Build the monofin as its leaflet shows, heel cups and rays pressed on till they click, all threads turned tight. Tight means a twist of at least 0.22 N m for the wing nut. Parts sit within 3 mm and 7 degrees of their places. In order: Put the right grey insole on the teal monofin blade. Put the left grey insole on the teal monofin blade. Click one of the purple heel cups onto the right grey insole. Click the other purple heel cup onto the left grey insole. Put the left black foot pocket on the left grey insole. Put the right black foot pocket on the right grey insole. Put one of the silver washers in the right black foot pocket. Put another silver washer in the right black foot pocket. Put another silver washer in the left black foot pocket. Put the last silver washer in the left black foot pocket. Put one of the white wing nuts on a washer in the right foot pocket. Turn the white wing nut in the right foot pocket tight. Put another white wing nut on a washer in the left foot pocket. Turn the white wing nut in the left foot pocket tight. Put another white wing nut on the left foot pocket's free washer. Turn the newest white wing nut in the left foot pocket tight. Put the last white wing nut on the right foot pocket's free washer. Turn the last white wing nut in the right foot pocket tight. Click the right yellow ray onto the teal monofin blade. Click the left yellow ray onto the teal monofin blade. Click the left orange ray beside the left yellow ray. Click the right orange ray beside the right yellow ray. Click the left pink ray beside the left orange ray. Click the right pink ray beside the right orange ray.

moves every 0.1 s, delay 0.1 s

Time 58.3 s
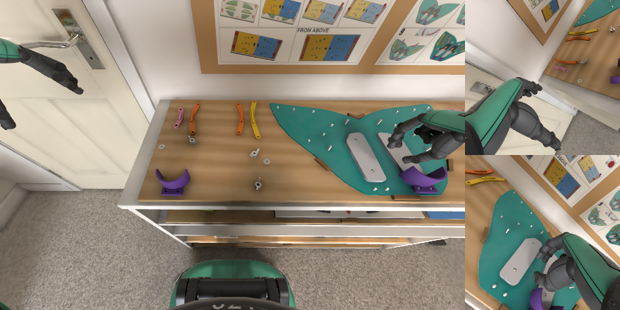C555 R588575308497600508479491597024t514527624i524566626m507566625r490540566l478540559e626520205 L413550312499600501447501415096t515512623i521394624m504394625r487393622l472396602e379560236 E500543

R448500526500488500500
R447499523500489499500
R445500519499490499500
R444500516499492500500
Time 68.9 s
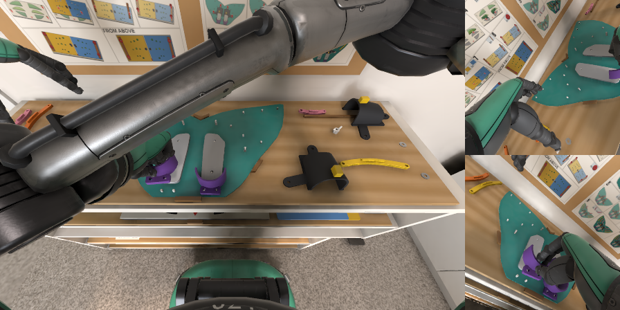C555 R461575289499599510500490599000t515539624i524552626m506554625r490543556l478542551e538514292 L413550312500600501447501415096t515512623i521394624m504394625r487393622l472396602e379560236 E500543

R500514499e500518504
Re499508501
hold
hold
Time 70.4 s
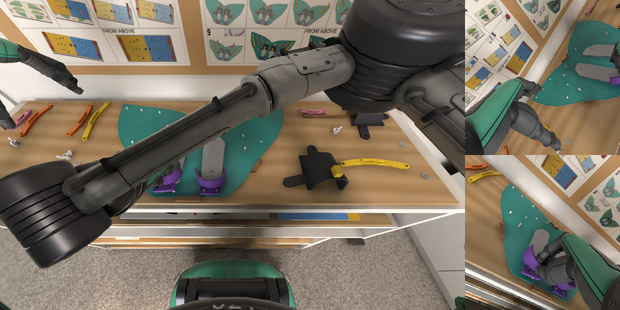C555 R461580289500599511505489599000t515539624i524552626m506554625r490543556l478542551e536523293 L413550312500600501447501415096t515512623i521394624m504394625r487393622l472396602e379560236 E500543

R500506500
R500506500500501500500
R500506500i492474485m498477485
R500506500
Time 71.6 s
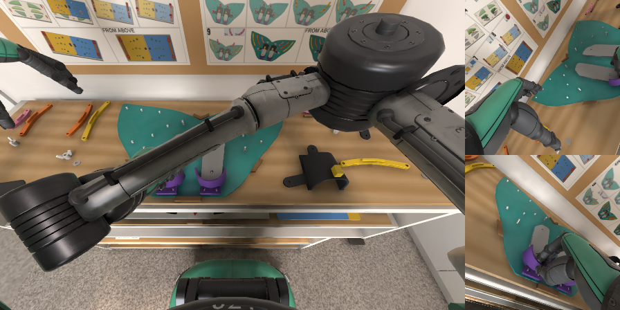C555 R461584289501599511510489599000t515539624i524552626m506554625r490543556l478542551e535527293 L413550312500600501447501415096t515512623i521394624m504394625r487393622l472396602e379560236 E500543

hold
R500504499
R500508499e500511500
R500511499e500516500
R500514499e500517500
R501514499t508544471i493476486m498478486e500516500
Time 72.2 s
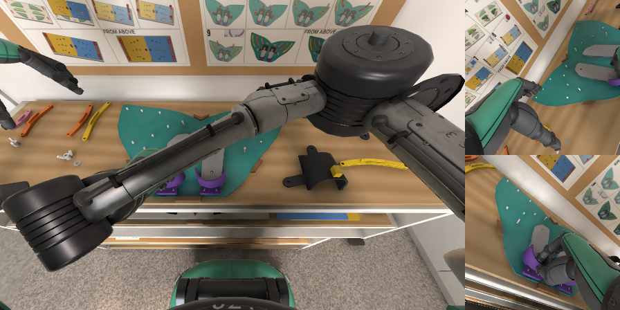C554 R461585289500599512510488599000t515540624i524552626m506554625r490543556l478542551e535531294 L413550312499600501447501415096t515512623i521394624m504394625r487393622l472396602e379561237 E500543

R500514499e500516500
R500514499
R501513499
R501506499e501509500
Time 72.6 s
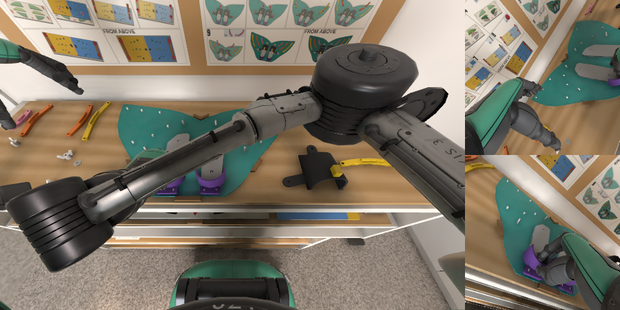C554 R461585289500599512510488599000t514540623i524552626m506554625r490543556l478542551e536533294 L413550312499600501447501415096t515512623i521394624m504394625r487393622l472396602e379560237 E500543

R501500500e499508499
R500500500
R501500499
hold
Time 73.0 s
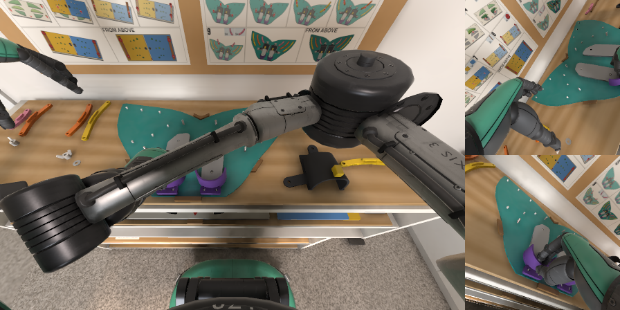C555 R461584289501599511510489599000t514540623i524552626m506554625r490543556l478542551e536535294 L413550312500600501447501415096t515512623i521394624m504394625r487393622l472396602e379560236 E500543

hold
R500500500
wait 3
Rt506539477i494479489m498481488
Rt502518493i498491496m499491496
Rt500499500i500501500m499500500
Rt500499500m500501500
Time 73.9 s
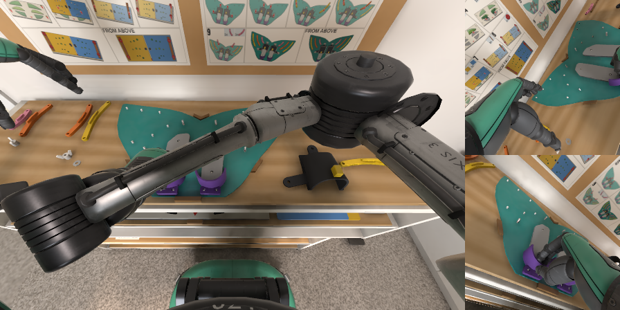C555 R461585289500599511510489599000t514539624i524553626m506555625r490543556l478542551e536535294 L413550312500600501447501415096t515512623i521394624m504394625r487393622l472396602e379560236 E500543

Rt500499500i499502500m500502500
Rt500499500i499502500m500502500
Rt500496500i500505500m500504500r500500501
Rt501493500i500508500m500507500r500499502l500500503
Ri500506500m500505500r500498506l501498505
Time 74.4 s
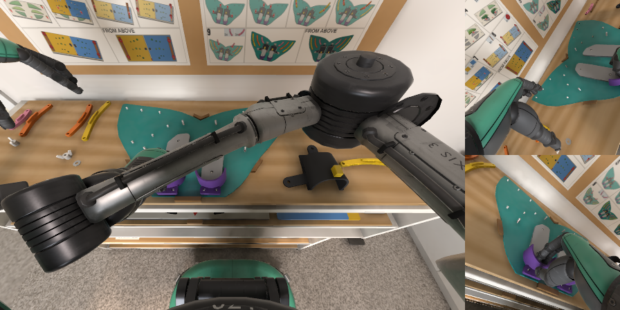C555 R461585289501599511510489599008t514535624i524557626m506559625r490543556l478542551e536535294 L413550312500600501447501415096t515512623i521394624m504394625r487393622l472396602e379560236 E500543

Rt501497500m500502500r500499504l501497505
R500499500r500499506l501498504
R500490500r500499505l500500503
R501479500l500500502e501485501
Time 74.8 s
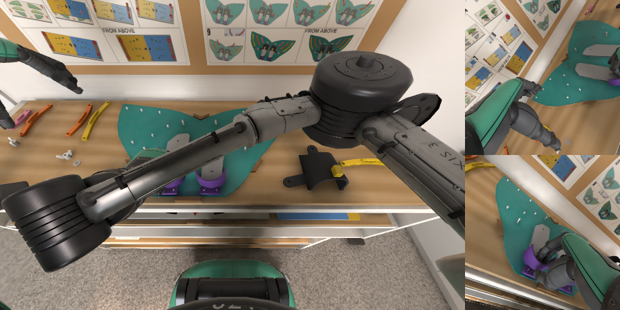C555 R461584289501599511510489599016t515531624i523562626m506563625r490541562l479539557e536534294 L413550312500600501447501415096t515512623i521394624m504394625r487393622l472396602e379560236 E500543

R504470502r500500502l500500502e504470501
R509466506500498500500t500498501i500502500m500502500r500500501e511460501
R517469512500493500500t500493501i500508500m500508500e527456501
R525476517499486500500t500493500e547464502
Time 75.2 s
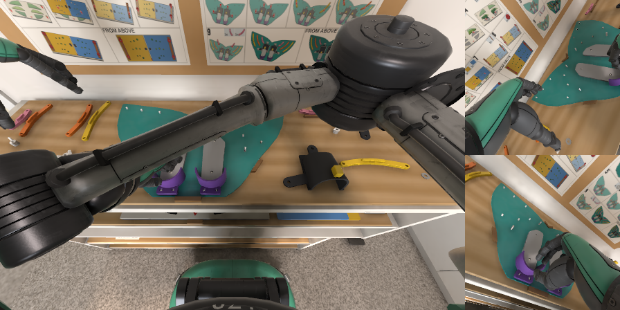C555 R464572290500599512508488599018t515530624i523563626m506563625r490540566l479539559e542520294 L413550312500600501447501415096t515512623i521394624m504394625r488393622l472396602e379560236 E500543

R531484521499482500500t500494500e558479501
R533491523499481500500e563494499
R534496523499481500500e564504495
R535498522499480499500e566514491
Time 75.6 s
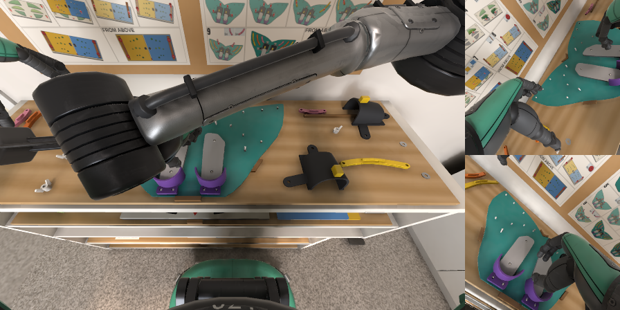C555 R475567299498599510483489598032t515523625i523570626m506570625r490540566l479539559e566515294 L413550312500600501447501415096t515512623i521394624m504394625r487393622l472396602e379560236 E500543

R536500519499480499500e565516485
R538501517499481500500e562514478
R539500515499481500500e561509471
R540501512499481500500
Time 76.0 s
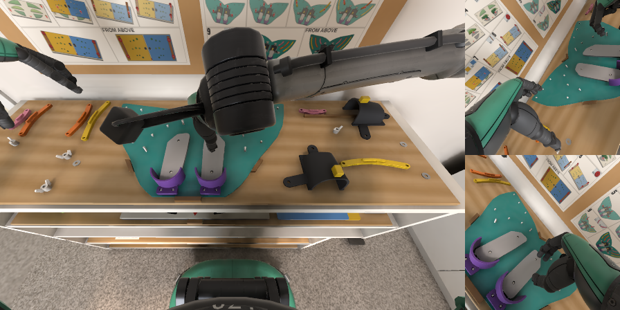C555 R490567307496600508457491590032t515523625i523570626m506570625r490540566l479539559e592521286 L413550312500600501447501415096t515512623i521394624m504394625r487393622l472396602e379560236 E500543

R540500510500481500500
R540501506499481499500
R540500504499480499500
R541500501499480499500
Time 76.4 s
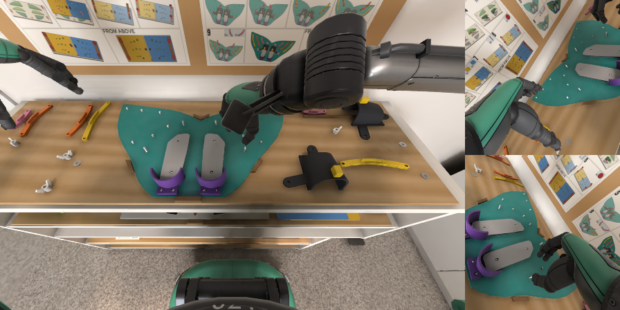C554 R506567311495600506434492575032t515523625i523570626m506570625r490540566l479539559e611525270 L413550312500600501447501415096t515512623i521394624m504394625r487393622l472396602e379561236 E500543

R541501498499481500500
R540500495500481500500
R539500491500480499500
R539500489499480499500
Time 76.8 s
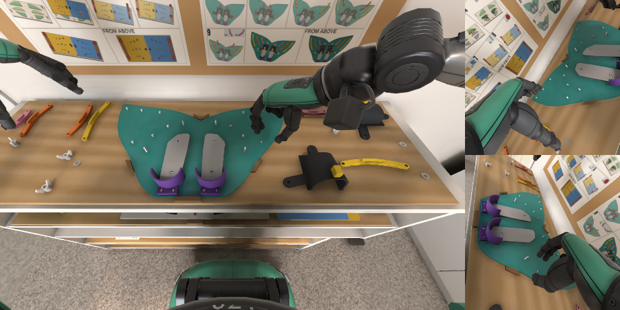C554 R522567310493600505417492555032t515523625i523570626m506570625r490540566l479539559e622528254 L413550312500600501447501415096t515512623i521394624m504394625r487393622l472396602e379560236 E500543

R538500486499480499500
R537501483499480499500
R536501480499480498500
R535502479499480498500
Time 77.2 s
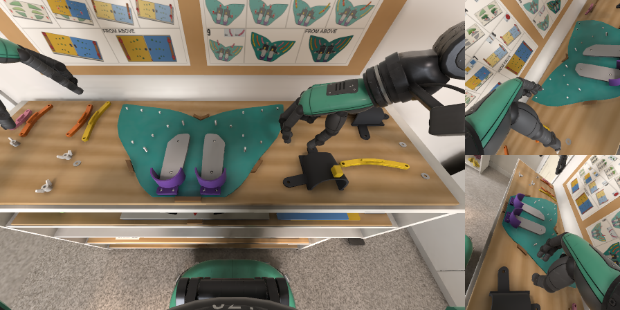C554 R538567304493600503405493530032t515523625i523570626m506570625r490540566l479539559e627530240 L413550312500600501447501415096t515512623i521394624m504394625r488393622l472396602e379560236 E500543

R532503479499481498500
R529505480499482499500
R524508483499486499500
R519510487499491499500
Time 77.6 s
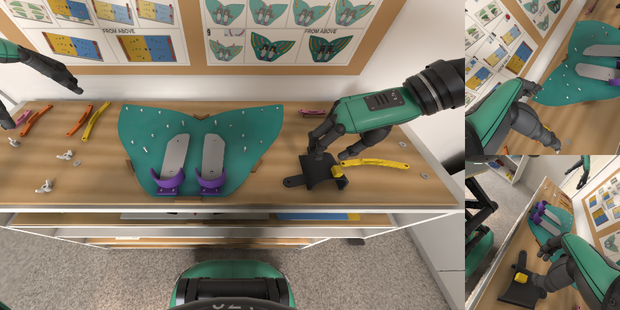C554 R551569296494600502400494505032t515523625i523570626m506570625r490540566l479539559e629530230 L413550312500600501447501415096t515512623i521394624m504394625r487393622l472396602e379560236 E500543

R511509492499495499500
R504504497499498499500
hold
hold
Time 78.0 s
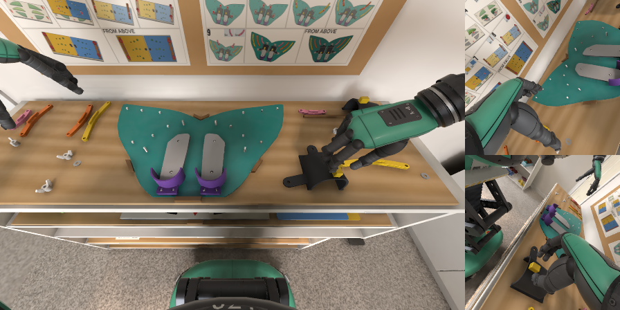C554 R555571293495600501400495500032t515523625i523570626m506570625r490540566l479539559e629530228 L413550312500600501447501415096t515512623i521394624m504394625r487393622l472396602e379560236 E500543

R499504499
R499508499499500499500
R499509499
R500508500
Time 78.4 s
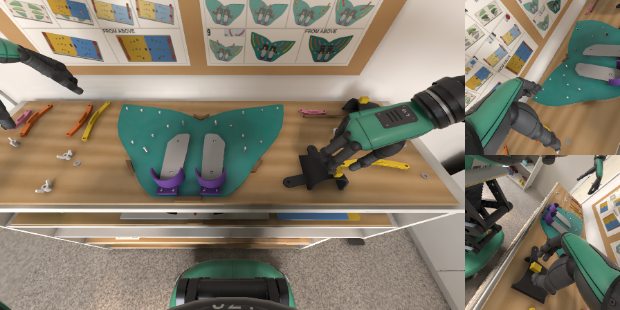C554 R554573293496600500400496500032t515523625i523570626m506570625r490540566l479539559e629530229 L413550312500600501447501415096t515512623i521394624m504394625r487393622l472396602e379560236 E500543

R500507500
R500505500
R500503500
R500501499
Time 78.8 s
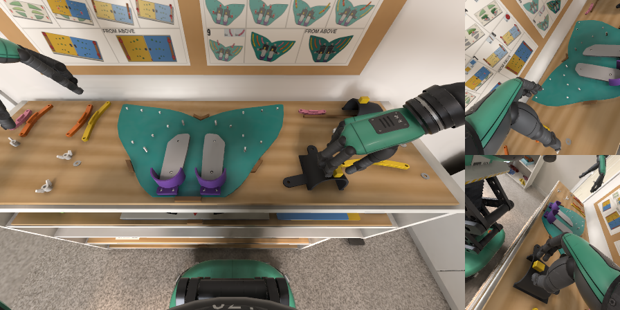C554 R554576293496600499400496500032t515523625i523570626m506570625r490540566l479539559e629530228 L413550312500600501447501415096t515512623i521394624m504394625r487393622l472396602e379560236 E500543

hold
Rt500504500i500496500m500497500
Rt500507500i500494500m500495500
Ri500493500m500495500
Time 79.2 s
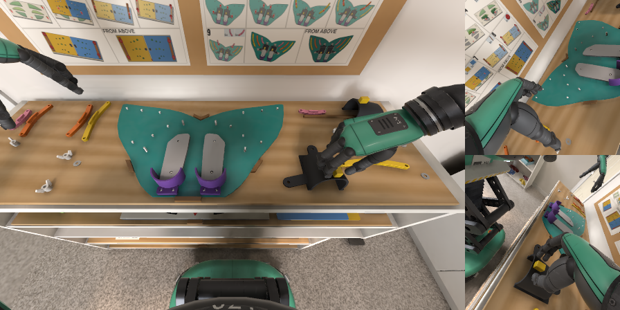C554 R554576293496600499400496500029t515525625i523568626m506569625r490540566l479539559e629530228 L413550312500600501447501415096t515512623i521394624m504394625r487393622l472396602e379560236 E500543

Rt500506500i500493500m500495500
Rt500505500i500493500m500495500
Rt500505500i500493500m500495500
Rt500505500i500493500m500495500
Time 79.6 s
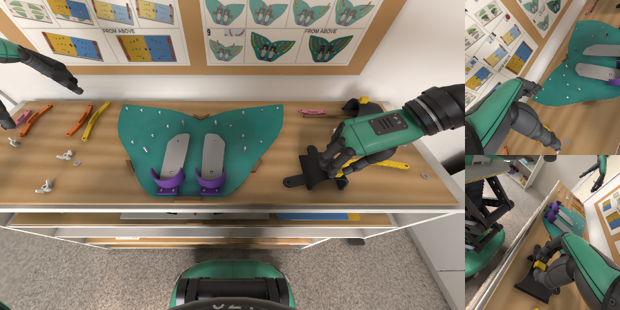C554 R554576293496600499400496500014t515532625i524560626m506563626r490540566l479539559e629530228 L413550312500600501447501415096t515512623i521394624m504394625r487393622l472396602e379560236 E500543

Rt500501500i500499499m500495500
Rm500494500
Rt500506498i499493498m500498499
Rt501514496i499490498m500496498r500500498l500500499
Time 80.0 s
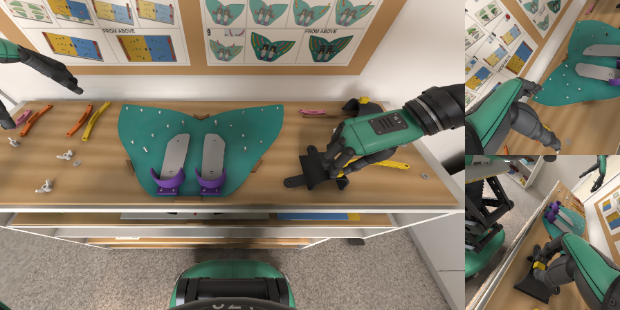C554 R554576293496600500400496500012t515532625i524559626m506558626r490540566l479539559e629530228 L413550312500600501447501415096t515512623i521394624m504394625r488393622l472396602e379560236 E500543

Rt502521493i498487497m499493496r500500497l501500497
Rt502522492m499492495
R500500500i497488495r500500497
Rr500500497l501500498
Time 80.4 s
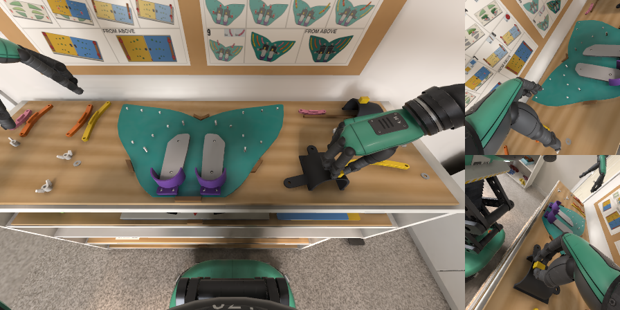C554 R554576293496600499400496500009t515534625i524557627m506558625r490540563l479539557e629530228 L413550312500600501447501415096t515512623i521394624m504394625r488393622l472396602e379560236 E500543

Rl500500498
Rr500500497l500500498
R500499500m500492497l500500498
R500494500r500501497l500501498
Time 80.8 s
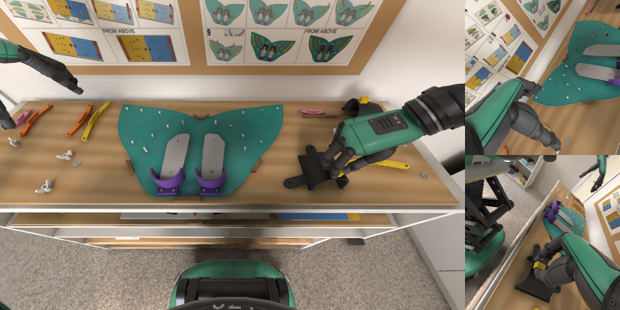C554 R554576293496600499400496500009t514534625i524557626m506558625r490540560l479539554e629530228 L413550312500600501447501415096t515512623i521394624m504394625r487393622l472396602e379560236 E500543

R499487500
R495476501
R488468503t504520493m499491496r499501499l500501498
R473469507501500500500
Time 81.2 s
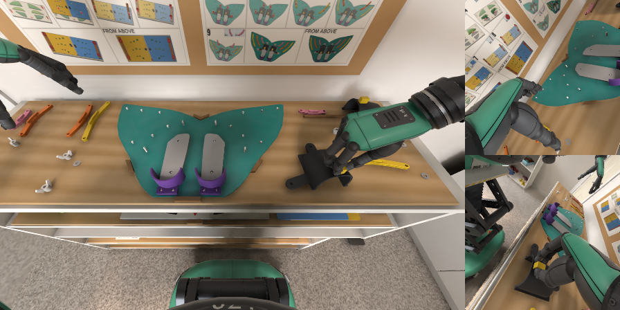C554 R553569293496600499400496500009t514534624i524557626m507559626r490541558l479540553e628529231 L413550312500600501447501415096t515512623i521394624m504394625r487393622l472396602e379560236 E500543

R458476511e494496541
R448486513501500500500r500501499l500501499e488493550
R445493514e484491551
R444498514501500500500
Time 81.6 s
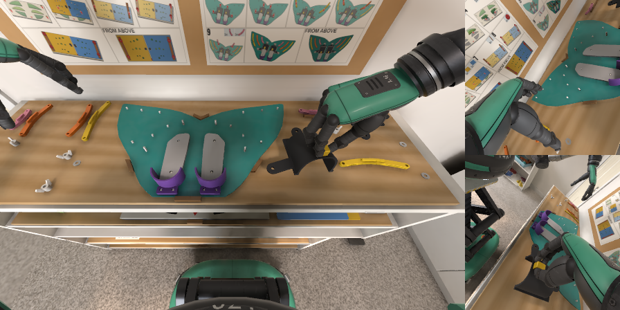C555 R536561297496600500400496499009t514534625i524557626m506559626r490542557l478542551e624527249 L413550312499600501447501415096t515512623i521394624m504394625r487393622l472396602e379560236 E500543

R444499514502500501500
R444500513
R444500514502500501500e467491545
R444500514
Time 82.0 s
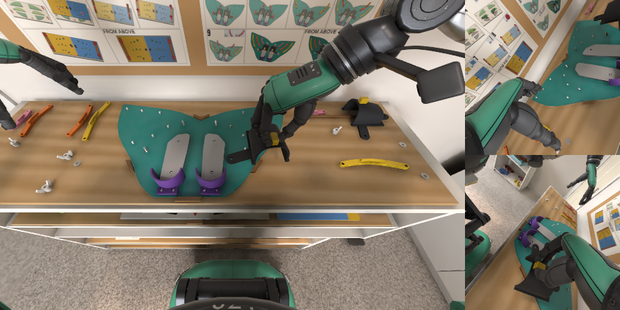C554 R513561303496600501400496499009t514534625i524557626m506559626r490542556l478542551e611524270 L413550312499600501447501415096t515512623i521394624m504394625r487393622l472396602e379560236 E500543

R444500515
R444499514502501501500
R445500514e455492531
R445500514502500501500e453491527
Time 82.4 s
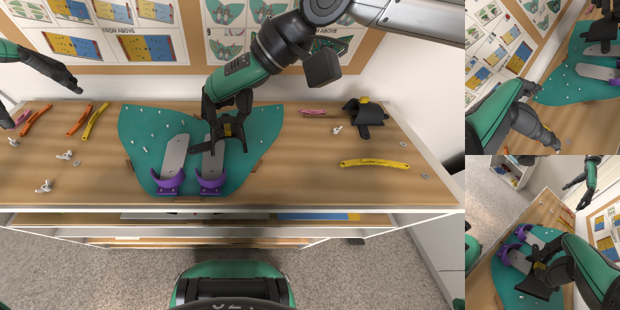C555 R490560308496600503400496499009t514534625i524557626m506559626r490542556l478542551e594521285 L413550312499600501447501415096t515512623i521394624m504394625r487393622l472396602e379560236 E500543

R445501514502500501500
R448505513502500501500
R454510512t505521493m499490495r500501499
R468515509
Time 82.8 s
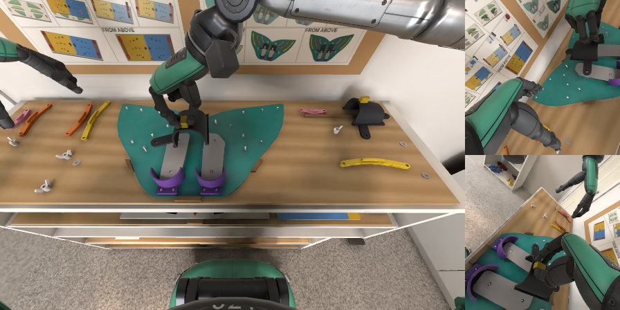C555 R469561313496600504400496499009t514534625i524557626m506559626r490542556l478542551e574520293 L413550312499600501447501415096t515512623i521394624m504394625r487393622l472396602e379560236 E500543

R481517505
R493513503
Re499498500
R501500500501500500500
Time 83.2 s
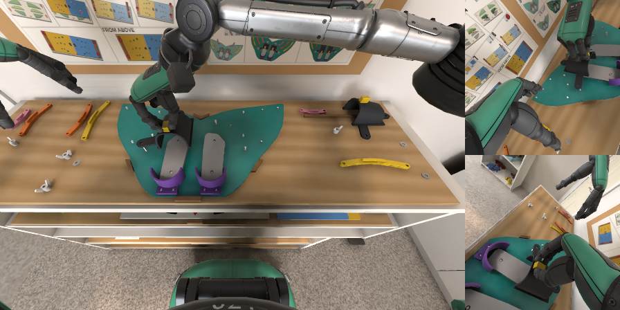C555 R461567315496600504400496499009t515534625i524557626m505558625r490543555l478542550e569522294 L413550312500600501447501415096t515512623i521394624m504394625r487393622l472396602e379560236 E500543

hold
R500500500501500500500
hold
hold
